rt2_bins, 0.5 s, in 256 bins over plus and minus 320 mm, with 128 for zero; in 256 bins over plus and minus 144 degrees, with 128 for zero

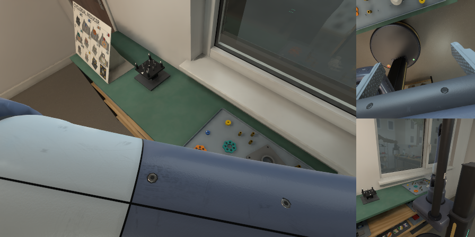R 292 -332 346, 0 0 -100, 0 -100 0, 110. Base. Camera 219 -229 691, 32 40 -86, 70 -71 -7

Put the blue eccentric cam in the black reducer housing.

0 155 150 117 128 128 128 0 128 128 128
